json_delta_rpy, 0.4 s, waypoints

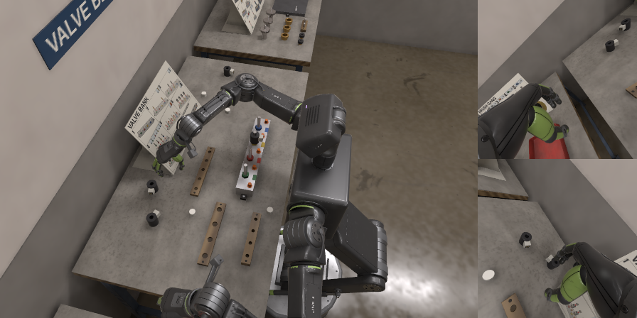R 553 5 151, -1 1 -100, 86 50 0, 61, tips 15 9 124, 24 85 126, 6 85 125, -10 40 66, -21 39 60. L 336 477 218, 0 1 -100, -100 0 0, 44, tips 15 -17 124, 24 -77 125, 6 -76 125, -10 -40 66, -22 -39 60. Base. Camera 120 679 1212, 15 -59 -80, -97 -23 -1

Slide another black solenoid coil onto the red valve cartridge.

{"right": {"position": {"x": 90.4, "y": 15.6, "z": -25.8}, "rotation": {"roll": -0.2, "pitch": -0.4, "yaw": -7.6}, "thumb": {"thumb_x": 0.0, "thumb_y": -0.7, "thumb_z": 0.0}, "index": {"index_x": 0.0, "index_y": 0.5, "index_z": -0.5}, "middle": {"middle_x": 0.0, "middle_y": 0.5, "middle_z": 0.1}, "ring": {"ring_x": 0.0, "ring_y": 0.0, "ring_z": -0.2}, "little": {"little_x": -0.5, "little_y": 0.3, "little_z": -0.6}}, "left": {"position": {"x": 0.3, "y": 0.0, "z": -0.2}, "thumb": {"thumb_x": 0.1, "thumb_y": 0.0, "thumb_z": 0.1}, "index": {"index_x": 0.0, "index_y": -0.1, "index_z": 0.0}, "middle": {"middle_x": -0.3, "middle_y": -0.6, "middle_z": -0.3}, "ring": {"ring_x": -0.1, "ring_y": -0.1, "ring_z": -0.4}, "little": {"little_x": 0.2, "little_y": 0.0, "little_z": 0.1}}, "base": {"forward": 0.0, "left": -0.1, "turn_left": 0.0}}
